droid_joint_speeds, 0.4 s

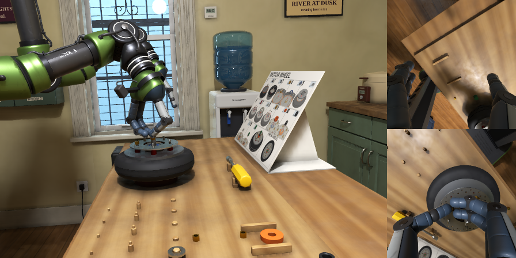R joints -34 -1 109 -38 -95 -113, 441 -57 132, 0 1 -100, -76 65 0, 0, tips 0 -8 130, 12 6 129, -12 9 132. L joints 30 -2 117 35 -94 125, 444 361 169, 0 0 -100, 83 -56 0, 126, tips 0 75 145, 12 -74 147, -12 -74 146. Torso joints 777. Base. Camera 486 -800 284, 7 98 -18, 100 -8 -4

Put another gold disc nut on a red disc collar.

[0.00, -0.01, -0.04, 0.00, 0.05, 0.04, 1.00, 0.000, 0.000, 0.000, 0.000, 0.000, 0.000, 0.000, 0.000, 0.000, 0.00, 0.00, 0.00, 0.00, 0.00, 0.00, 0.00, 0.000, 0.000, 0.000, 0.000, 0.000, 0.000, 0.000, 0.000, 0.000, 0.000, 0.000, 0.000, 0.000]
